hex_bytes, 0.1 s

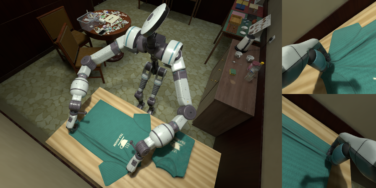R -540 1190 415, 0 100 -1, -50 -1 -86, 0, tips 21 53 151, 26 70 154, 6 67 152. L -16 1190 108, 1 100 0, 49 0 87, 0, tips 20 -50 151, 24 -71 154, 5 -70 153. Base. Camera 2012, 4 83 56, 100 -5 0

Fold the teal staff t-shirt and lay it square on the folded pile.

8007D57B3800800800FFF8008008008008008008008008008008237BA800800800FFF7FE7F47F7800800800800800800800800800
